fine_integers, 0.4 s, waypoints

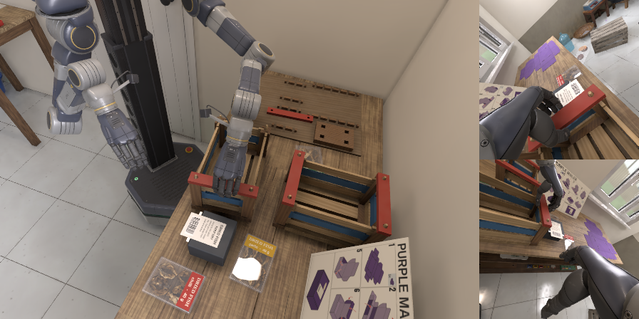R 357 -236 193, 0 0 -100, 100 0 0, 96, tips 15 -12 123, 21 106 124, 4 106 125, -13 107 122, -28 104 102. L 599 -86 169, 0 -1 -100, -53 85 -1, 40, tips 15 -19 124, 21 -74 125, 4 -74 125, -13 -75 122, -27 -77 109. Base. Camera 930 -362 826, -44 44 -78, 65 76 6
35714,-23584,19325,-22215,-22175,4,9600,1494,-1203,12306,2112,10565,12424,395,10633,12532,-1255,10668,12163,-2815,10435,10223,59863,-8641,16858,8620,-30204,193,4024,1463,-1906,12440,2064,-7425,12520,388,-7436,12518,-1291,-7519,12210,-2745,-7666,10939,0,0,0

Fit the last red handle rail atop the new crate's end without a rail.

35714,-23584,19325,-22229,-22179,1,9600,1492,-1201,12307,2112,10562,12425,393,10631,12533,-1256,10666,12164,-2816,10434,10224,58007,-3114,21858,8629,-30217,226,4004,1477,-1967,12439,2064,-7525,12520,392,-7444,12514,-1288,-7528,12207,-2742,-7717,10937,11,-15,4
